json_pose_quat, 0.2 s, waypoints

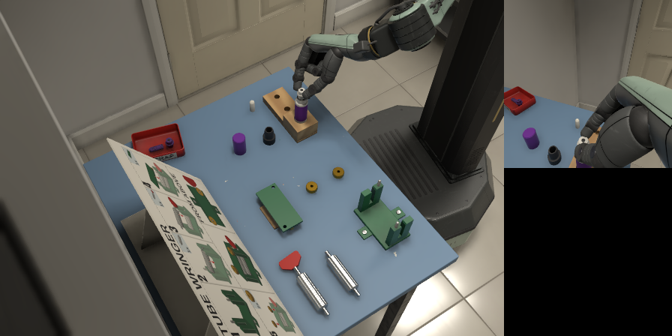R 535 147 140, 55 12 -83, 22 -97 1, 1, tips 19 41 149, 21 70 151, 8 53 79, -13 50 70. Base. Camera 900 868 1036, -17 -53 -83, -93 37 -4
{"arm": {"position": [0.535, 0.147, 0.140], "rotation": [0.029, -0.950, -0.109, -0.291], "gripper": 0.001, "thumb": [0.019, 0.041, 0.149], "index": [0.021, 0.070, 0.151], "middle": [0.008, 0.053, 0.079], "ring": [-0.013, 0.050, 0.070]}, "base": [0.000, 0.000, 0.000]}

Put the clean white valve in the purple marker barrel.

{"arm": {"position": [0.535, 0.147, 0.135], "gripper": 0.000, "thumb": [0.021, 0.047, 0.147], "index": [0.022, 0.065, 0.149], "middle": [0.008, 0.053, 0.078]}}
